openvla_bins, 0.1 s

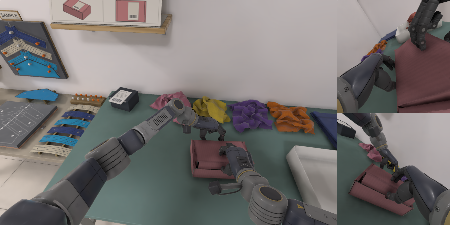R 198 173 596, -4 37 93, 7 -93 37, 37, tips 16 22 124, 24 73 125, 6 75 125, -10 41 66, -21 39 59. L 196 124 723, 33 80 50, -94 31 12, 42, tips 15 -18 125, 24 -75 125, 6 -75 125, -10 -40 66, -22 -39 60. Base. Head 8 42. Camera 1421, 0 -74 -67

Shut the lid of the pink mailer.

127 131 127 115 129 127 97 128 128 128 128 128 128 128 128 128 128 128 128 128 128 128 128 128 128 128 128 128 112 128 128 128 128 128 128 128 128 128 128 128 128 128 128 128 128 128 128 128 128
